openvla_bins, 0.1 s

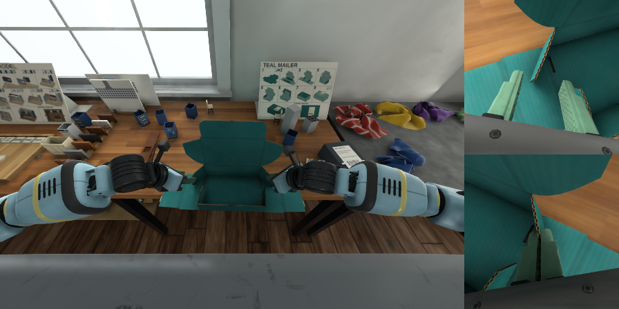R 144 87 582, -36 13 92, 81 -44 38, 2. L -160 79 547, 36 17 92, 84 36 -40, 44. Base. Head 0 50. Camera 1361, 0 -64 -77

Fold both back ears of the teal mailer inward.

128 128 128 128 128 128 0 124 127 127 106 124 110 102 128 128 128 128 128
